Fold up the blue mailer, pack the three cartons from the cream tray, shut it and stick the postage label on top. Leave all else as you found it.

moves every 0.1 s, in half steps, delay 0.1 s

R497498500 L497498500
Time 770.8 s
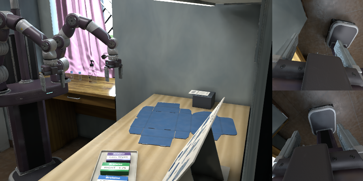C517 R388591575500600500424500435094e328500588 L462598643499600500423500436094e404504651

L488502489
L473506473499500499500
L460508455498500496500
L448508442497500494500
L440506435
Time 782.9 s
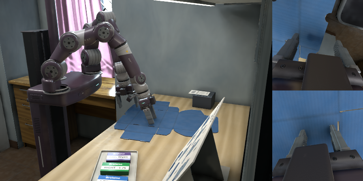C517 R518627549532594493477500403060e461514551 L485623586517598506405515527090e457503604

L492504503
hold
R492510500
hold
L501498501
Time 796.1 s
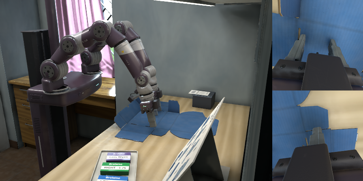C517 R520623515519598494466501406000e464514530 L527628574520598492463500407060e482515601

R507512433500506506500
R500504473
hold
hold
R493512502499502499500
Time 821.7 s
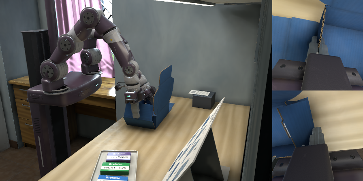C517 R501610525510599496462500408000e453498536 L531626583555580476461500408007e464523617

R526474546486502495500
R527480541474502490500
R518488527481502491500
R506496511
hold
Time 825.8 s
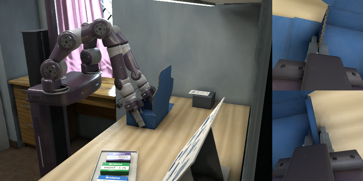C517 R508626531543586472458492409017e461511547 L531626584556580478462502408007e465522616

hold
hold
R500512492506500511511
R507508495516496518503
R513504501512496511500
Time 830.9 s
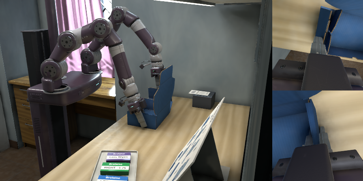C517 R510627532537591482460498408013e461510543 L531600593512599498460503408000e476496615

L480496441502498483500
L486498465501500487500
hold
L499500501
hold
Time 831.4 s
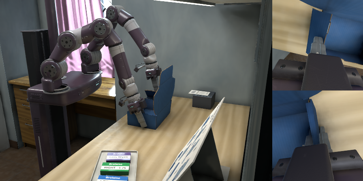C517 R510627532537591482460498408013e461510543 L528599584521598500461509408000e472495610

L497502497
L490510478502498489500
L485516460505496477532
L493522472502496472500
L504528498496498472540
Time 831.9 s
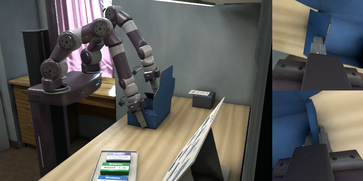C517 R510627532537591482460498408013e461510544 L526601578532595503464515408000e470496605

L508532515492500476540
L508532521491500481540
L505534515489502485540
L502534507487504491540
L499528501490504496528
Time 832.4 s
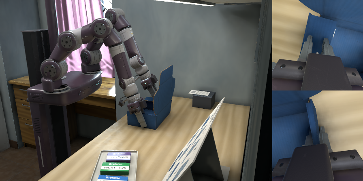C517 R510627532537591482460498408013e461510543 L529609581550586495467514407051e471501606

hold
L500516503
hold
hold
L496508507496486502506
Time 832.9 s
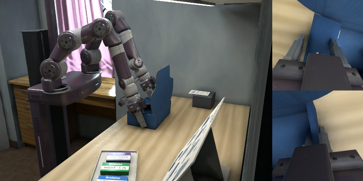C517 R510627532537591482460498408013e461510543 L529611581551585491466510407066e471502607

L493500510489472503500
L492498509486468503500
L490496505485470502500
L489500503482470502500
L489506503482470502490
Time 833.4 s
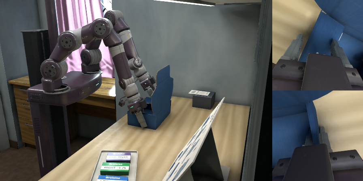C517 R510627532537591482460498408013e461510544 L527611583551586492490497401072e468502608

L491506495487480502500
R496504499 L492506488496492502494
L498514490506506500500
L504522493511520499495
L508526494515530498500
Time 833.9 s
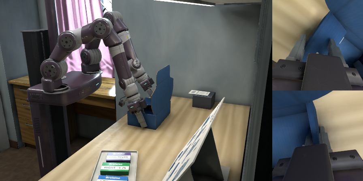C517 R510627532537591482460498408013e461510543 L526613582551586494499493400055e469504606

L510526492515532498494
L508520497515532498500
L511524497514532499500
L511520497508520500500
hold
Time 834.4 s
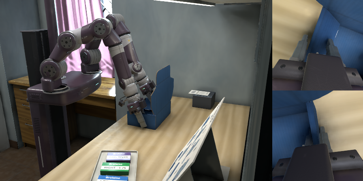C517 R510627532537591482460498409013e461510543 L528618581550586492471508405048e472507605

hold
hold
L510514498503510500496
L521528498504516498490
L522528506504512498487
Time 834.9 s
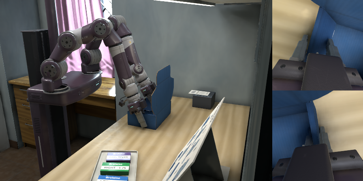C517 R510627532537591482459498409013e462510543 L530620581550586490466510407041e474510606

L515520513501504499483
L509514517
L509520519504498498490e517516499
L509524517506498500490e517514494
L508526515507498498490e515516489
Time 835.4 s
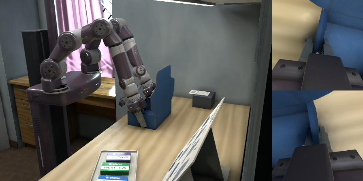C517 R510627532537591481459498409014e462510544 L532622582549586486461507408022e475512609

L505526510
L502520507
L500518506
L499524507504496498497
L499526507504496498505
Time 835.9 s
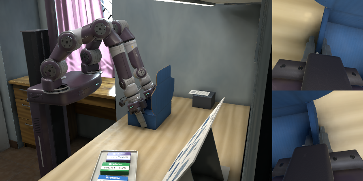C517 R510627532537591482459498409013e462510544 L533625583550586487461509408018e476515608

L499524507
L499522507
L499522507504496498500
hold
hold
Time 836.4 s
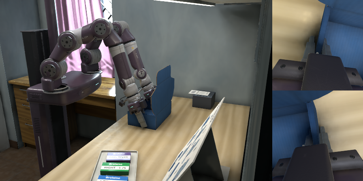C517 R510627532537591482459498409013e462510544 L533626583549586487461508408017e477516608

L496510499504496498515
L490494493
L484450496
L480406504504500493500
L476388505509512490500
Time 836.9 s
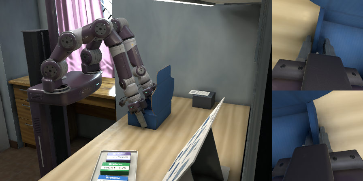C517 R510627532537591482460498409013e461510544 L530616582550586489461511408032e472506608

L480388498518526484500
L487400488529542477500
L492414479537552471500
L493424475540558468500
L495426473541558467540
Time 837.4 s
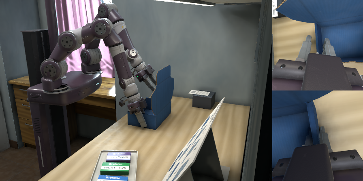C517 R510627532537591482460498409013e461510544 L527590578563576487435543438032e459490612

L494424471539558466540
L496424469538560467540
L505422464537558469522
L521420457537558469500
L540420447535554470500
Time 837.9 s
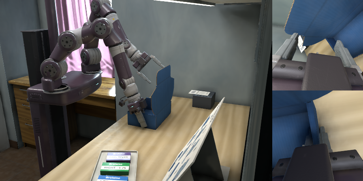C517 R510627532537591482459498409013e462510544 L528569568574562473436577500094e450484617

L550428445530546473500
L531454466516526485500
L509482490504508496500
hold
hold
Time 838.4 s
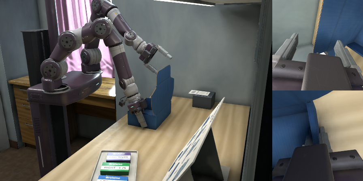C517 R510627532537591482460498409013e461510544 L536559561574558466448582524094e452483617

hold
L515514492
L531526487500498500486
L528530490
L515528495500500497482
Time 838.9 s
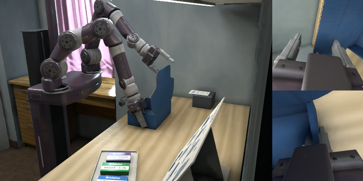C517 R510627532537591482460498408013e461510544 L541564559574558466447582524080e457487613

L503522500498500496500
L493516505495500493482
L488516508495500490500
Re504504504 L485522508497500489483e508508488
L488528508497500489500
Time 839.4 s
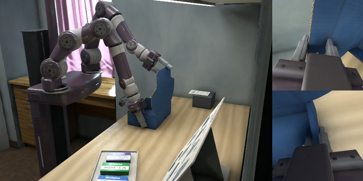C517 R510627532537591482459498409013e462510544 L539567559580549464456587521031e458489612

L492538506494500489483
L497528503494500486500
L497520503492500485486
L497516503492500485500
L499512501494498486519
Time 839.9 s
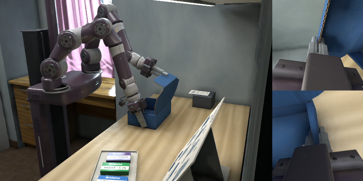C517 R510627532537591482460498409013e461510544 L538573560585535461468594515006e461494607

L500500500497498494500
L501484499502500504529
L496472504506500511500
R493502499496498502517 L486466509508500515515
L476458511508500518500
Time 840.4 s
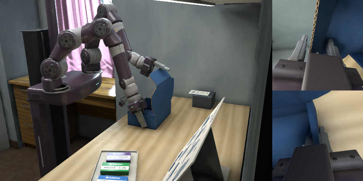C517 R510627532537591482460498408029e461510543 L537569560584540462464592517065e458490610

R492494500 L468456514509500519500
R483452506 L458456519509500519500
R474404511 L453456522506500517500
R467386513499500501500 L465472514505500510500
R468394514
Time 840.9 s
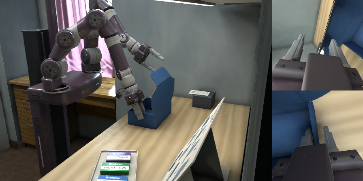C517 R505610534537591480461496408030e452495546 L527558565577554465451584523065e446481621

R481434509 L500500500
R494476503
hold
hold
hold
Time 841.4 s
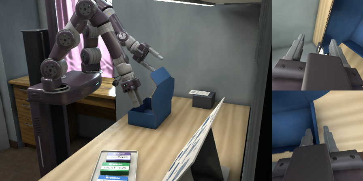C517 R503602535536591480461496408030e445489546 L527559565576555466451584523065e446481621

hold
hold
R497496500 L499496501
hold
hold
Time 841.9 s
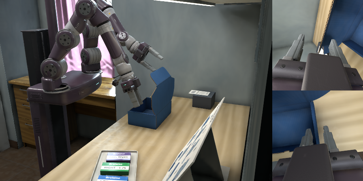C517 R503601535536591480461496408030e445489546 L527558565576554466451584523065e446481621

hold
R490502472500496503540 L501504525506500511500
R483504447502490504540 L505508548511500521500
R482504446500490503529 L505508548509500519500
R484504453500492503500 L505506539506500514500
R485502457501494501500 L505506539506500511500
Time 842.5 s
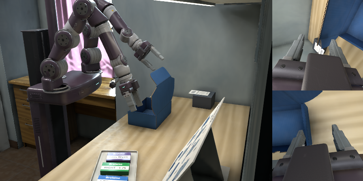C517 R500602525535592483467496406071e444489539 L529560573569565469441576528065e445479625

R487502458500494503500 L505506539506498511500
R485502460500492503500 L506504538505498510500
R487502467502494504500 L506502532503500506500
R490502469502496504500e494506483 L504500525e496506510
R493500472501496501500 L504500525
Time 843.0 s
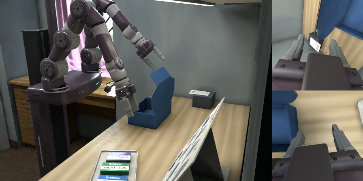C517 R497603514534593487473496404071e444489532 L530561583564572471435570530065e446477628

R490502475503496503500e485512487 L501502525e492512512
R493498472500496503500 L503498524
R490502472502494504500e484516488 L504504525e493514510
R494498471 L505500524
R485504454503492506500e476522478 L508504542498500493500e494510513
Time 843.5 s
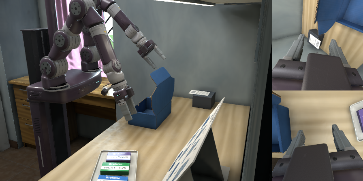C517 R495605506535593489478497403071e444490526 L532562589564571471435570530065e446477630

R479506422503486506500e468532460 L517498567492500482500e494506522
R469514401502484507500e469540448 L518504576488500475500e506500517
R473502375499484504500e476532432 L532492583486496465500e516496518
R472508385501484501500 L530490574491492468500e515500513
R470512394501482501500 L507496536497496486500e509502505
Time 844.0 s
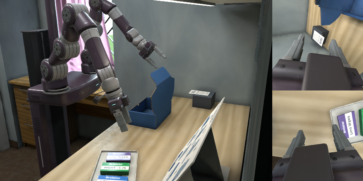C517 R489608482532595497491500400071e438498510 L537562605574557465448582524065e446479634

R472510404501484501500 L498498509e503500500
R480510424500488500500 Le501500499
R488506454499494501500
R495500482
hold
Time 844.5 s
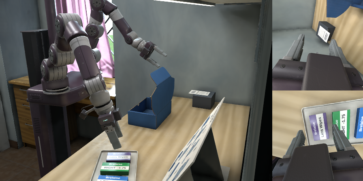C517 R484611461531595502502502400071e436505499 L537562606576555465450584523065e446479635

R500496503499500499500
hold
hold
R502522504500500500497
R503546506
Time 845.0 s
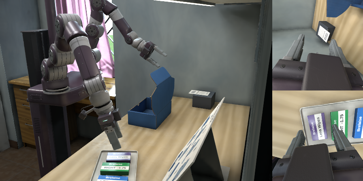C517 R484611461531595501501501400071e437506498 L537562607576555465450584523065e446479635

R503554503
R503554503
R503544503
R503530503
R500514503
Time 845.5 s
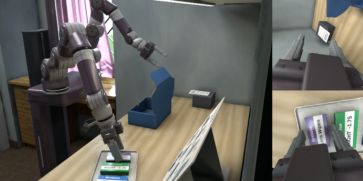C517 R485625462531595502502501400068e441515493 L537562606576555465450584523065e446479635

hold
R499498501
R499498501499500499479
hold
R499496501
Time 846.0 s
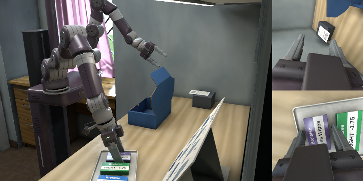C517 R485627462531595501502501400055e441515493 L537562607576555465450584523065e446479635

hold
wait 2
R499496501500500500490
R499486501
R499472501
R499450501
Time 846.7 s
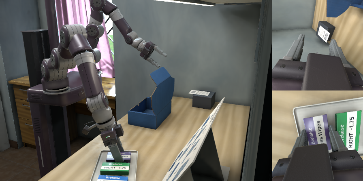C517 R485625462531595501501501400054e440513494 L537562606576555465450584523065e446479635

R499436501
R499456504
R500484503
R500496500
hold
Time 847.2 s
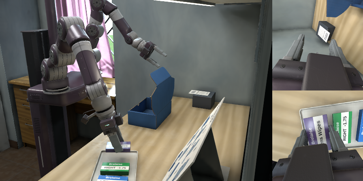C517 R485615462531595501501501400054e438508497 L537562607576555465450584523065e446479635

R499494504
R504476517500502497500
R511458532498504493500
R521460563497506486500
R531472591496510480500
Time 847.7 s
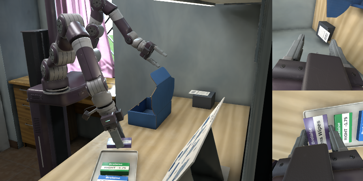C517 R487609467535594499499500400054e437501504 L537562606576555465450584523065e446479635

R534478602498512482500
R533480603499510483500
R532482605499510486500
R529484605501510490500
R529486605502510491500
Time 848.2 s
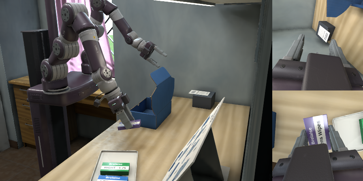C517 R496604495548587492488498401054e439493521 L537562607576555465450584523065e446479635

R532488605503510494500
R533488603503510497500
R532490602504510498500
R530492589504508501500
R526494575503508503500
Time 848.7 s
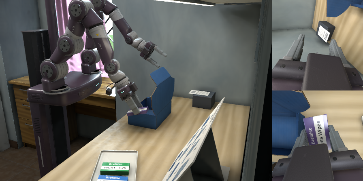C517 R505601522550586488477500403054e443490538 L537562607576555465450584523065e446479635

R526494570504506501500
R524494563504506501500
R522494553503506503500
R522492550504504504500
R522494547503504506500
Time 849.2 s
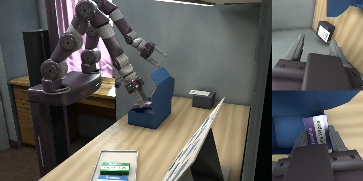C517 R511600539546588487471501404054e446491547 L537562607576555465450584523065e446479635

R525496550502506507500
R527498557503508508500
R528500564505508510500
R537504572506510514500
R546510580506512517500
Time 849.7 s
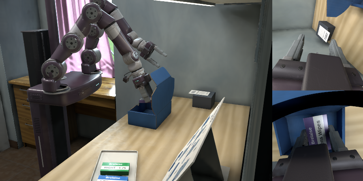C517 R519600555538592486464501407054e452496556 L537562607576555465450584523065e446479635

R543540563506508514500
R535576532505504507500
R523596507504502501500
R511598497
R503572494
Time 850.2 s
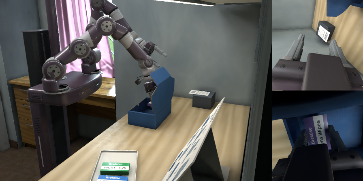C517 R528618567527595488458500409054e467514562 L537562607576555465450584523065e446479635

R498538496500500497511
R497512497
R497502497500500500500
hold
hold
